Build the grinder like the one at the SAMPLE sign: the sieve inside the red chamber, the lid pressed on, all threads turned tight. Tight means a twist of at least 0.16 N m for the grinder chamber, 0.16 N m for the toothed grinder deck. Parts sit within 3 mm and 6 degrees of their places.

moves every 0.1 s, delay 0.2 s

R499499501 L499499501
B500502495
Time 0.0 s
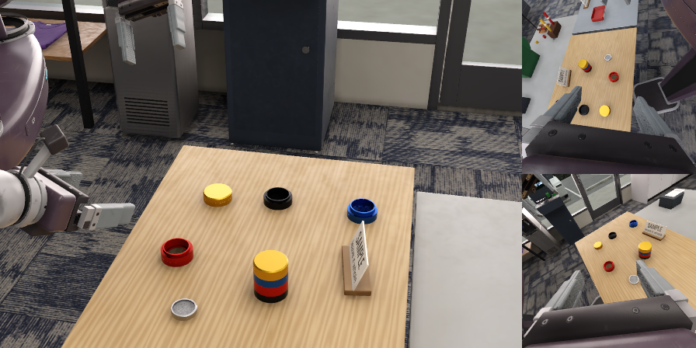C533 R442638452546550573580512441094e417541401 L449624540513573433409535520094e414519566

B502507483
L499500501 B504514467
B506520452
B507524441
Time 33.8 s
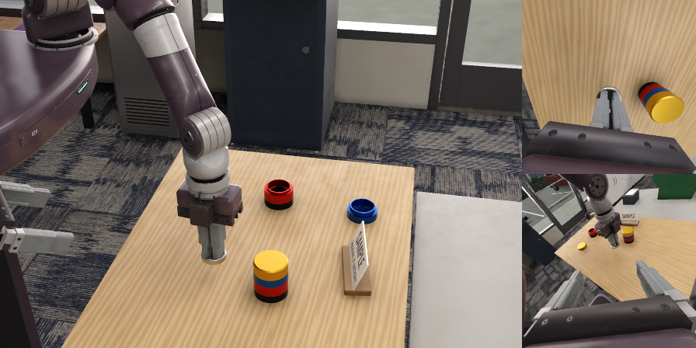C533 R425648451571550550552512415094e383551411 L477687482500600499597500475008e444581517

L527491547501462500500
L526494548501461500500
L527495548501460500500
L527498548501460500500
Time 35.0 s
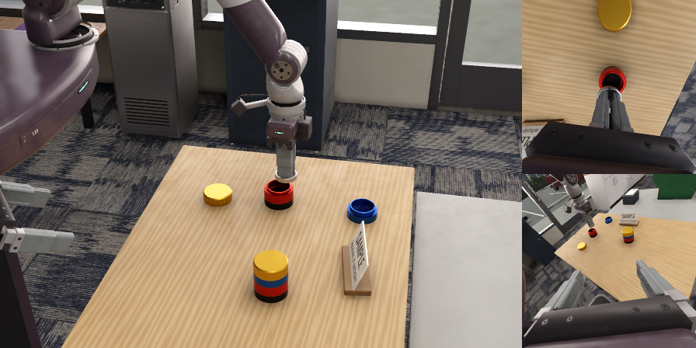C533 R425648451571550550552512415094e383550411 L508684535500600500527500596009e462576547

L500499501500500500500
hold
L498500501
Re500500499 L494506502e496505501
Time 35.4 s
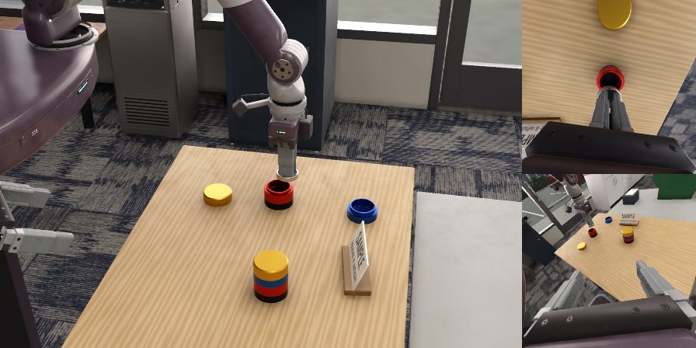C533 R425648451571550550552512415094e383550411 L508684535500600500526500597009e462576548

L490511503
L489513504
L491512503
L496511502
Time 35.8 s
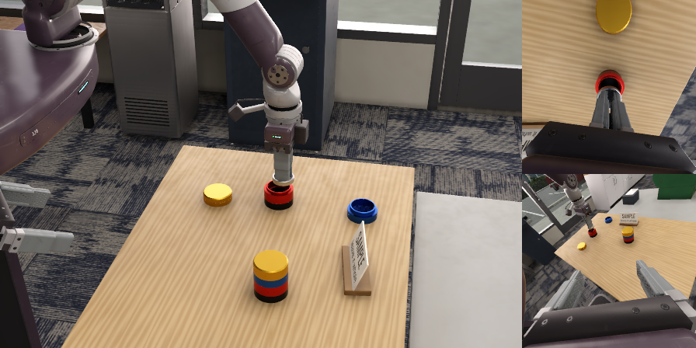C533 R425648451571550550552512415094e383550411 L506688536500600500526500597009e461578548

L498510501
L499509501
L499509501
L500505501
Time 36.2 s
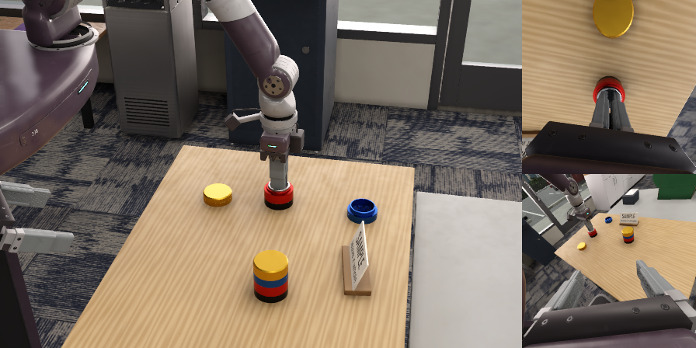C533 R425648451571550550552512415094e383550411 L504693536500600500526500597009e462581548

hold
L499502501500501500495
hold
hold
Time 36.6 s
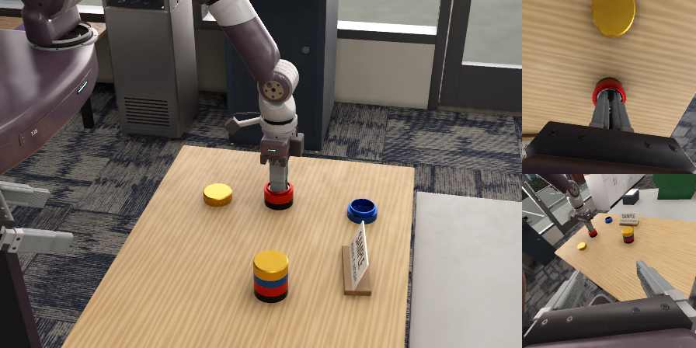C533 R425648451571550550552512415094e383551411 L504694536500600500526500597008e462583548

hold
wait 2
L502490501499500499506
L507479499499500498536
L524479494498500493500
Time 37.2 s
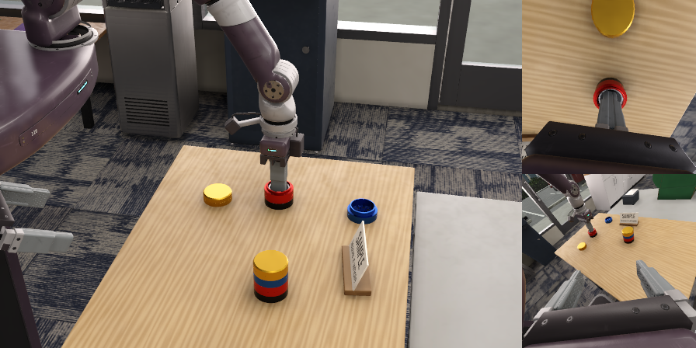C533 R425648451571550550552512415094e383551411 L504694536500600500526500596000e462583548

L541487488497500488538
L551495485496500486500
L554500484496500486514
L553505484496500486500
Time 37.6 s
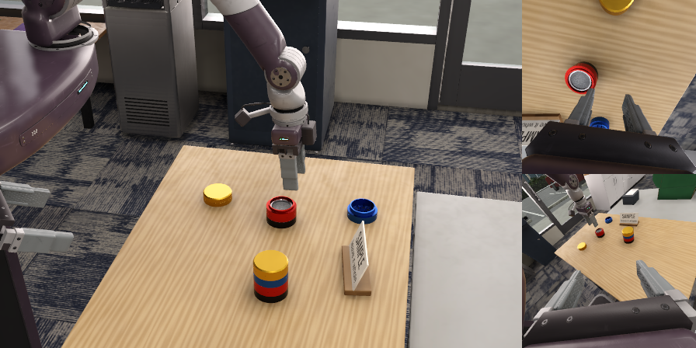C533 R425648451571550550552512415094e383550411 L515687533510600498526500596066e463580548

L550508485495500485500
L539508489496500488500
L527506493498500491500
L514503497
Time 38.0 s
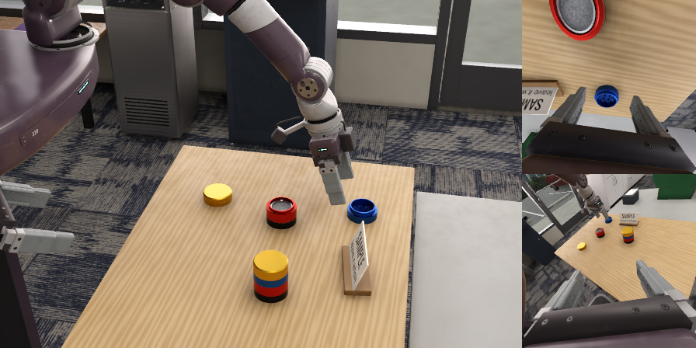C533 R425648451571550550552512415094e383550411 L537690526529595492526500596080e468591546

hold
L500499501499500499500
L499499501
hold
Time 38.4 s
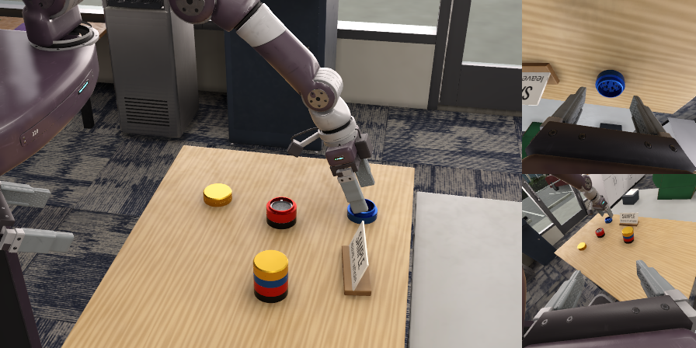C533 R425648451571550550552512415094e382550411 L545692524536593490526500596080e470596545

L499501501500500500497
L501508500
L502516500500500500492
Re501500499 L501519501e500521500
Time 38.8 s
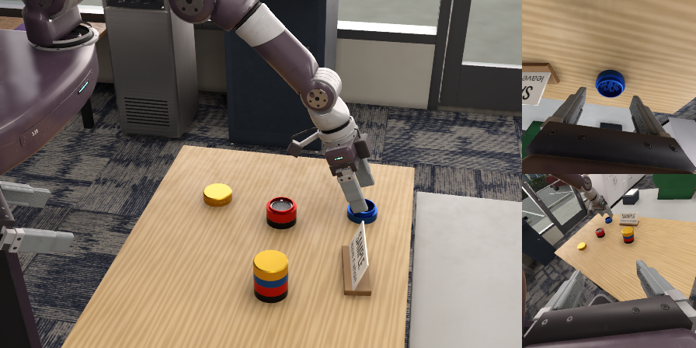C533 R425648451571550550552512415094e383550411 L545692524537593490527500596077e470597545

L499516501
L499509501
hold
hold
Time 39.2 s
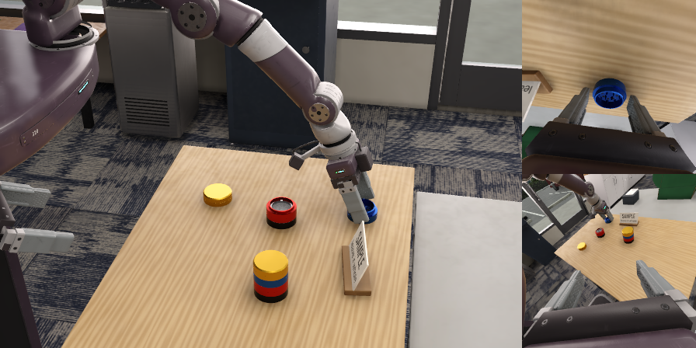C533 R425648451571550550552512415094e383550411 L546699524536593490526500596069e471604545

L499499501500500499460
L499499501500500500460
L499499501500501500460
L500499501500500500490
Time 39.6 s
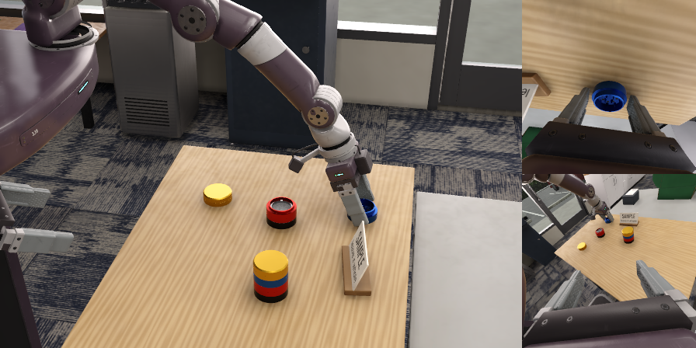C533 R425648451571550550552512415094e383551411 L546700524537592490526500596063e471605545

L500499501500500500490
L499499501500500500490
L499499501
hold
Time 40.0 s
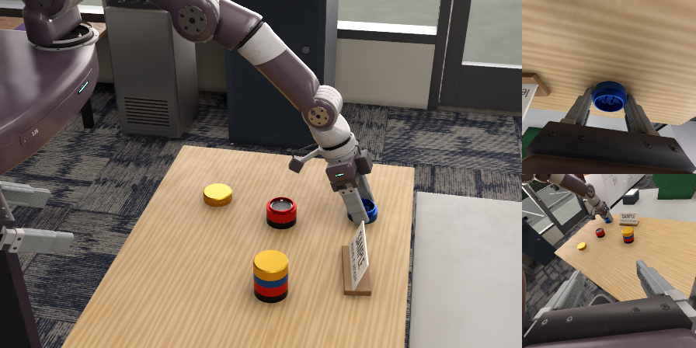C533 R425648451571550550552512415094e383551411 L546700524537593490527500596057e471605545

hold
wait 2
L493488503
L485477505
L471473509
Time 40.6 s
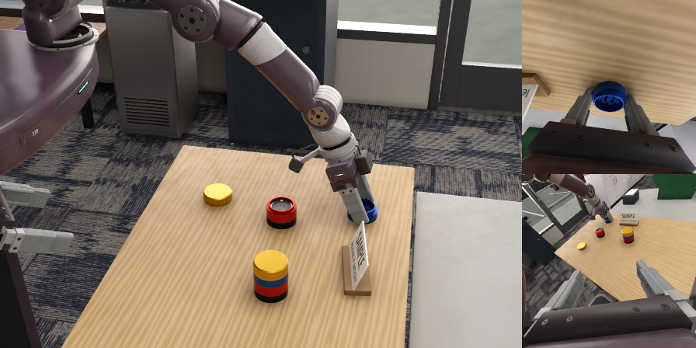C533 R425648451571550550552512415094e383551411 L545700524536593490527500596057e471605545

L458475513
L451478516
L448482517
L449488517
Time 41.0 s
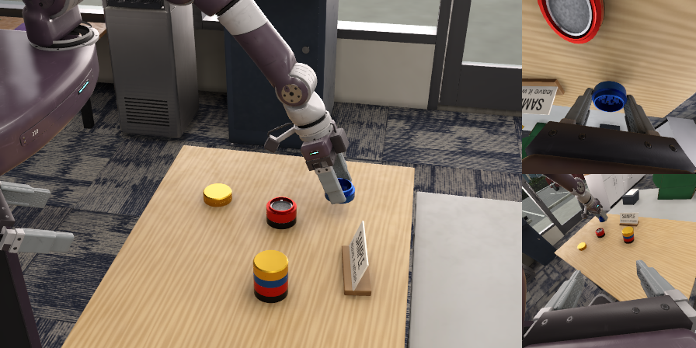C533 R425648451571550550552512415094e382551411 L532689528538592490527500596057e464589547

L451492516
L460496513500499501500
L471499509
L484500505
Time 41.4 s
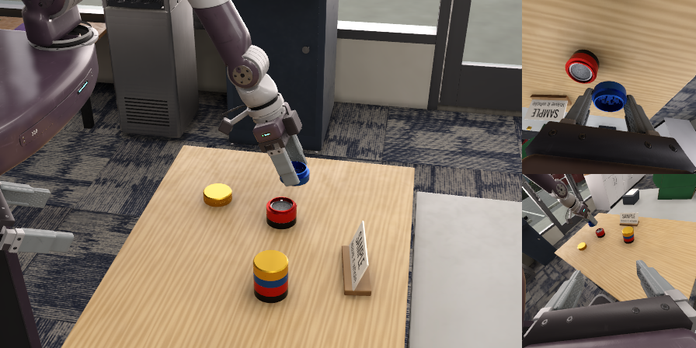C533 R425648451571550550552512415094e383551411 L511684534537592490527500596057e452574550

hold
hold
hold
L500497492500503500500
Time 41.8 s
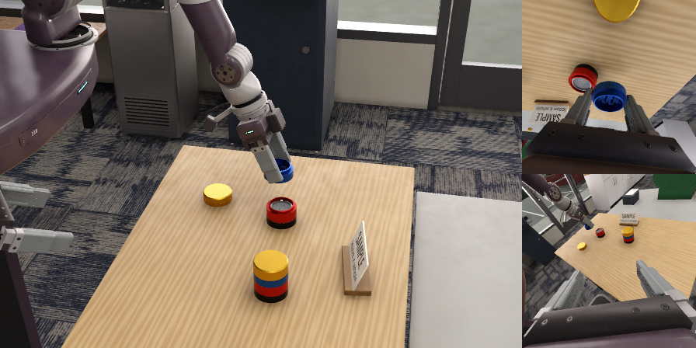C533 R425648451571550550552512415094e383551411 L505684536537593490526500597057e448572551

L500495482500505500500
L500497474499506500500
L500499470499507500500
L500501473500507500500
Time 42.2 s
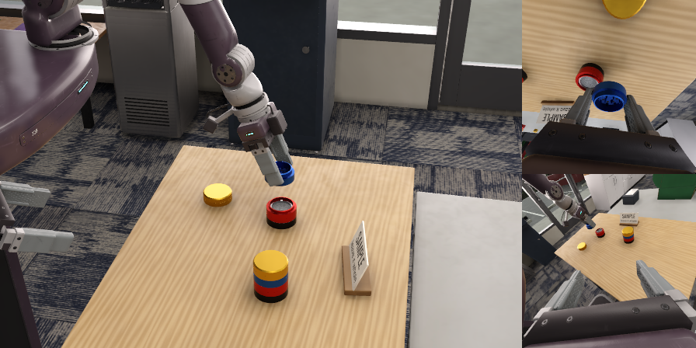C533 R425648451571550550552512415094e383551411 L506683531536593489531500595057e448571550

L500502480500505500500
Re500500499 L499501490e497505496
hold
hold
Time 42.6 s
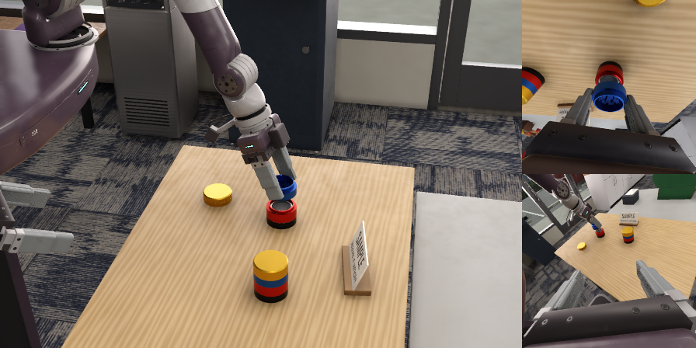C533 R425648451571550550552512415094e383551411 L506684521535593486538500592057e449573545

hold
hold
hold
L501508502
L501516502
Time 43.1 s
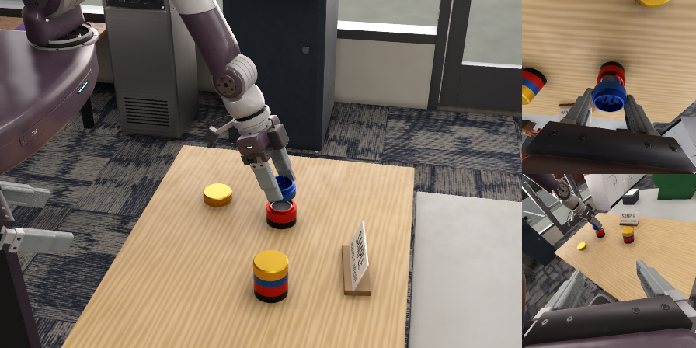C533 R425648451571550550552512415094e383551411 L506684520535593486538500592057e449574545

L500516502
L500512501
L500506501
L499501502
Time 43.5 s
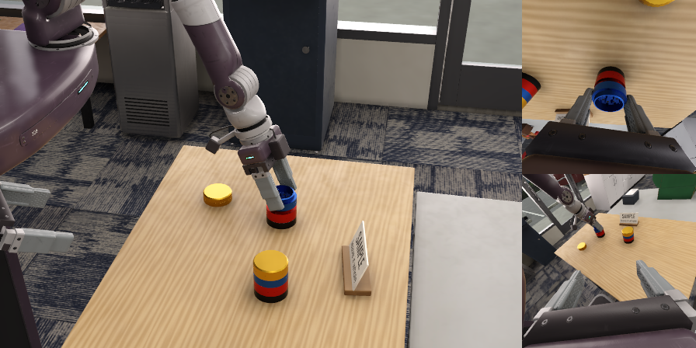C533 R425648451571550550552512415094e383551411 L506690520535593486539500592057e451579544

hold
hold
L498501502500500500525
hold
hold
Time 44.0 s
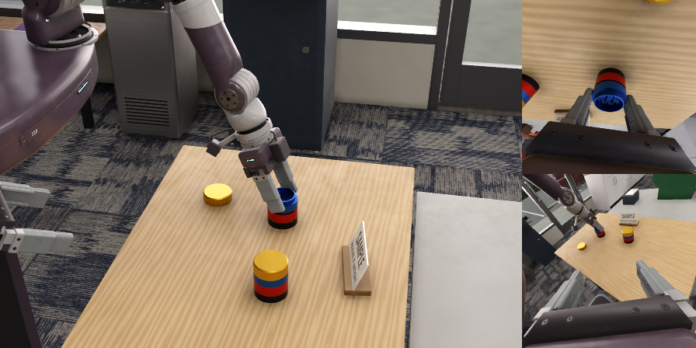C533 R425648451571550550552512415094e383551411 L507691520535592486538500592057e451579544

hold
L499499501498491504500
Re500500499 L498500501495473512500e503503498
L499500501493459517500
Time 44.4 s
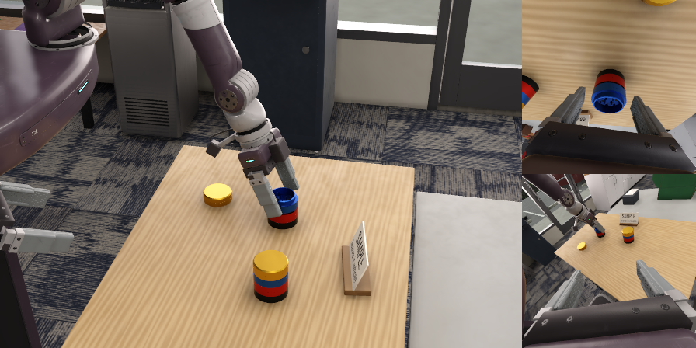C533 R425648451571550550552512415094e383551411 L506691521535592486538500592082e451579544

L499499502493452519500
L498499502496448519500
L498499501499446518500
L498499501501445516500
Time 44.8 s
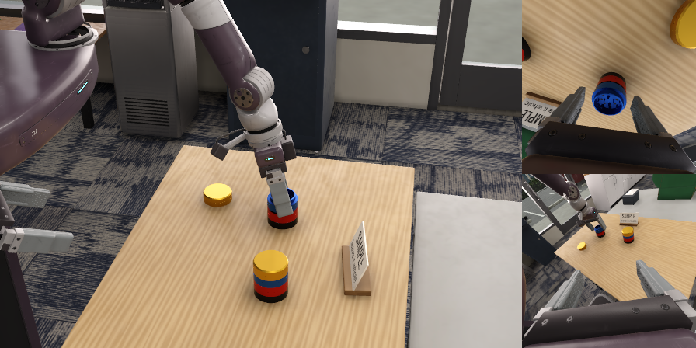C533 R425648451571550550552512415094e383551410 L506691521520598492484511598082e454581542

L498499501500445510500
L499499502500445503490
L499499502500445500500
Re500500499 L499499501499444499500e498502501
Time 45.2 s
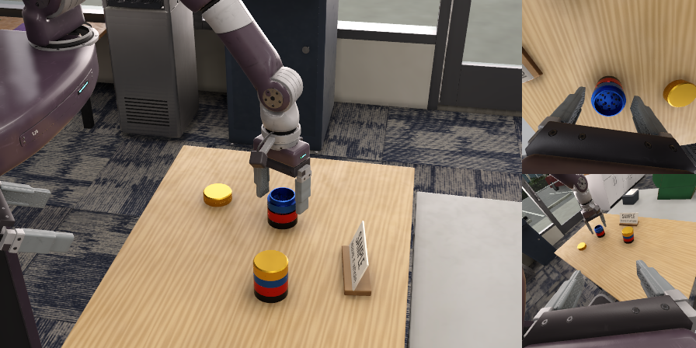C533 R425648451571550550552512415094e383551410 L506691521500600500416500554082e460584540

L499499501499445499500
L499499501499445500500
L500500501499445500500
L500500501500451500460
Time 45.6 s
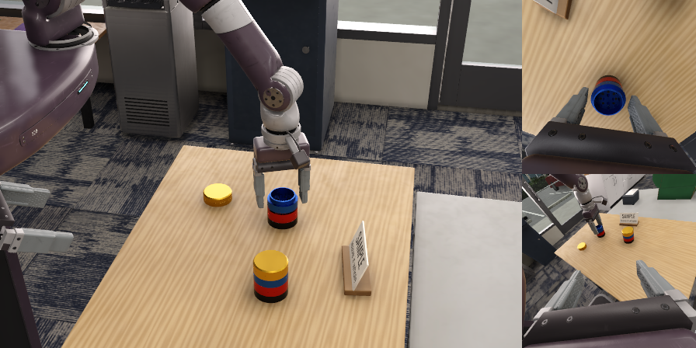C533 R425648451571550550552512415094e383551410 L505691521500600500403500474072e460584540

L499499501500470500460
L498499501500489500460
L499499501500499500490
L499500501500502500490
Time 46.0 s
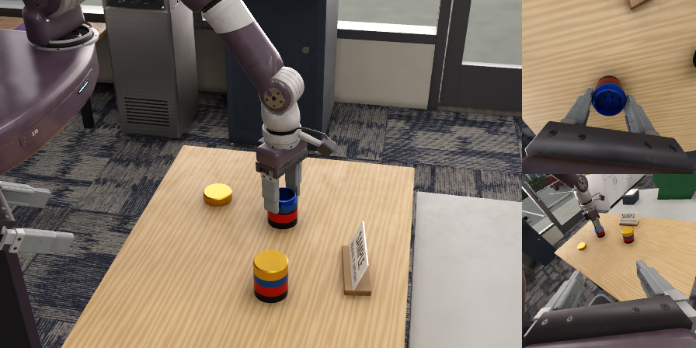C533 R425648451571550550552512415094e383551410 L506691521500600500441500419057e460584540

L499502501500508500490
L499505501500518500500
L499505501500535500500
Re500500499 L499505501500550500500e499506501
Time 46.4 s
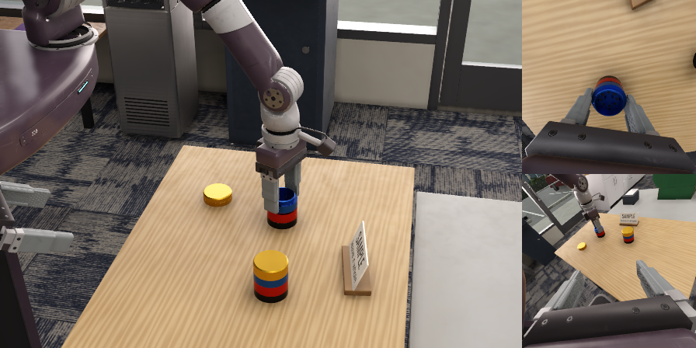C533 R425648451571550550552512415094e383551410 L505691521500600500438500421057e461584540

L499506501500556500500
L499506501500557500500
L499506501501558500500
L499506501501558500500
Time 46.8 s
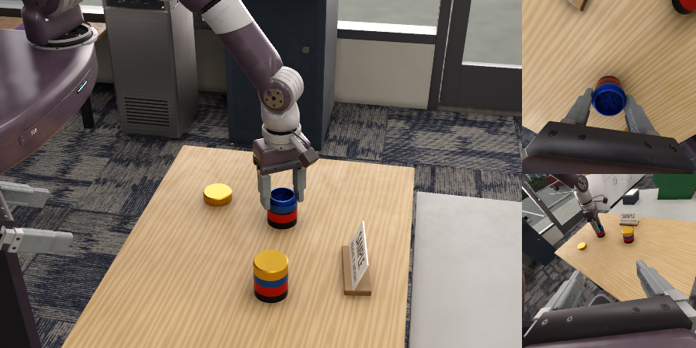C533 R425648451571550550552512415094e383551410 L506691521500600500403500475057e460585540

L499506501500558500500
L499506501500558500500
Re500500499 L499506501500557500500e498505500
L499506501500558500500e498506501
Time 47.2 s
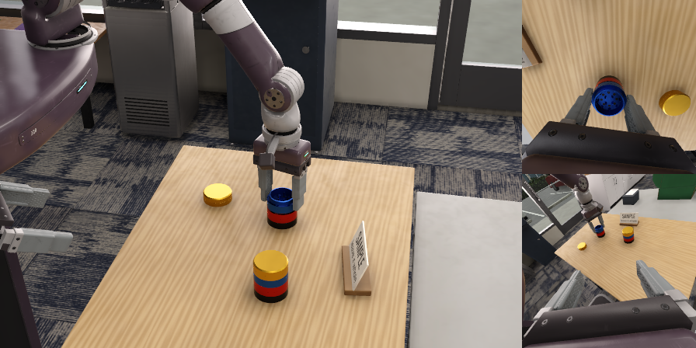C533 R425648451571550550552512415094e383551410 L506691521500600500418500558057e461584540

L498506501500558500500
L498506501500558500500
L498506501501558500500
L498506502501558500500
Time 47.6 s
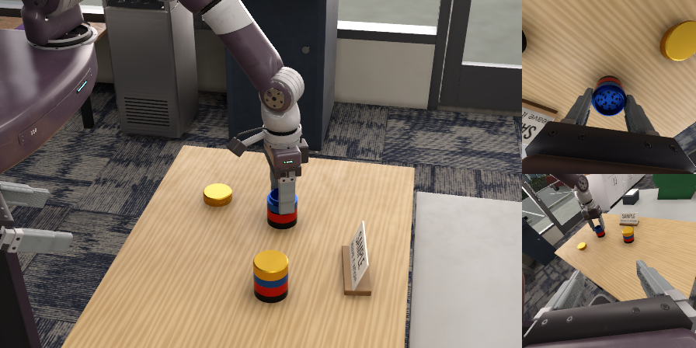C533 R425648451571550550552512415094e383551410 L506691521500600500500500600057e461585540

L498506502501558500500
L498506502501558500500
Re500500499 L499506502501557500500e498506500
L499506502501557500500
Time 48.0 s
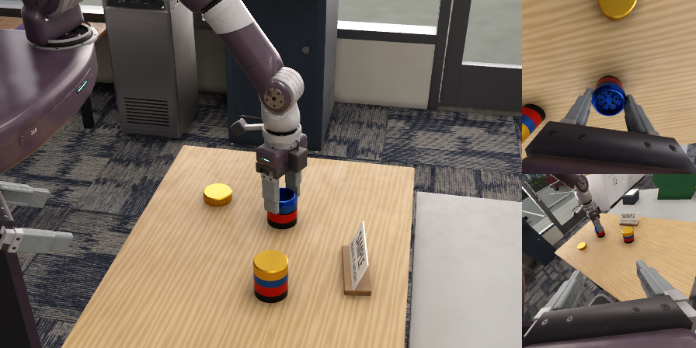C533 R425648451571550550552512415094e383551410 L506691521500600500569500572057e461584540

L499506502501558499500
L499506502501558499500
L499505502500558499500
L499505502500558499500
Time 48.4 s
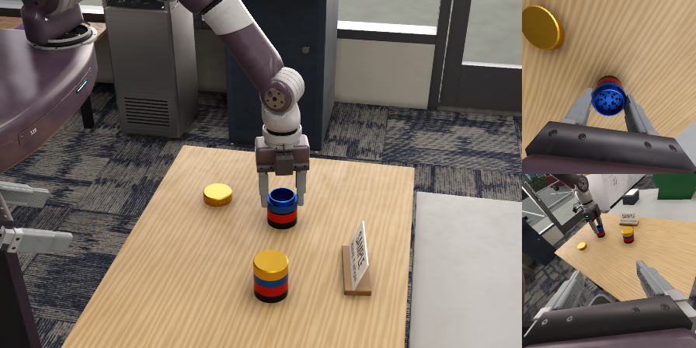C533 R425648451571550550552512415094e383551409 L506691521500600500600500496057e461585540

L499505502500558499500
L499505502500557499500
Re500500499 L499505502500558500500e498506500
L499505502500554500500
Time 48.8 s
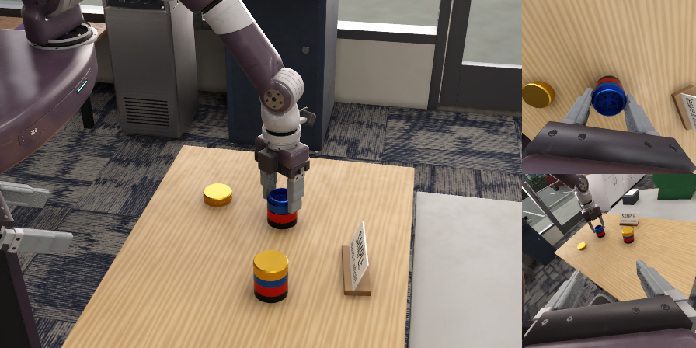C533 R425648451571550550552512415094e383551409 L505691521500600500553500415057e461584540

L499504502500539500500
L499502502500523500515
L499502501500511500500
L500501501
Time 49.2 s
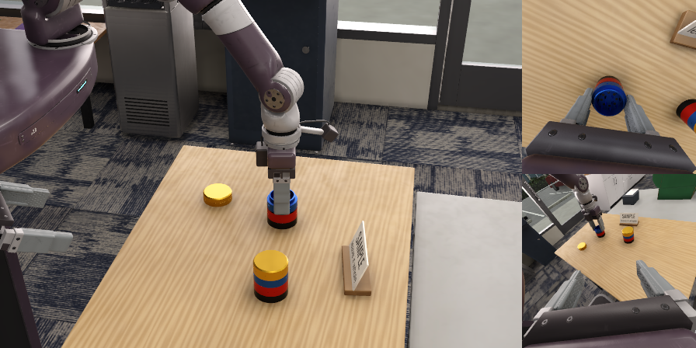C533 R425648451571550550552512415094e383551409 L505691521500600500493500400057e460585540

L500499501
hold
hold
hold
